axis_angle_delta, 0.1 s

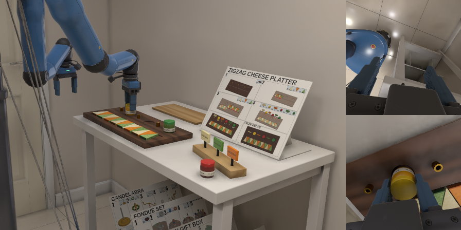R 478 178 61, 0 0 -100, 0 -100 0, 45. L 252 462 92, 0 0 -100, 94 34 0, 85. Base. Camera -188 -1522 520, 45 86 -26, 89 -46 2

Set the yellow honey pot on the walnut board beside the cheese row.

right position: 0.0 0.0 -0.3; rotation: 0.68 -0.73 0.06 0.1; gripper: 4.1
left position: 0.0 0.0 0.0
base: 0.0 0.0 0.0
